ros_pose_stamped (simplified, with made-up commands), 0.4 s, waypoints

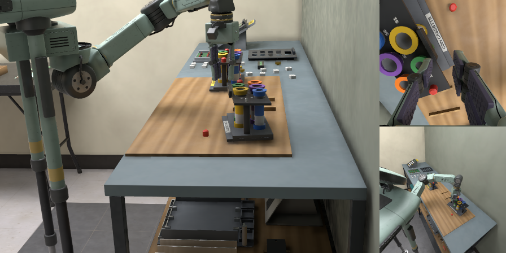R 582 -324 175, 1 0 -100, -60 80 -1, 32. Base. Camera -180 -1604 502, 43 85 -31, 89 -46 -5
pose: {position: {x: 0.5822, y: -0.3242, z: 0.1745}, orientation: {x: -0.318, y: 0.948, z: -0.002, w: 0.003}}
gripper: {position: 0.0319}
base: {forward: 0.0000, left: 0.0000, turn_left: 0.000}

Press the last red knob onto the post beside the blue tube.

pose: {position: {x: 0.5146, y: -0.3516, z: 0.1208}, orientation: {x: -0.318, y: 0.948, z: -0.002, w: 0.000}}
base: {forward: 0.0001, left: 0.0002, turn_left: 0.000}
